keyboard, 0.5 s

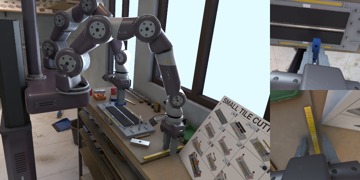R 172 470 709, 0 100 -1, 48 -1 -88, 34. L -51 366 946, -1 100 1, 41 1 -91, 15. Base. Camera 497, 2 30 95, 100 -6 0

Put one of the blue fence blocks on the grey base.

L> d40 f37 s80 q4 x15
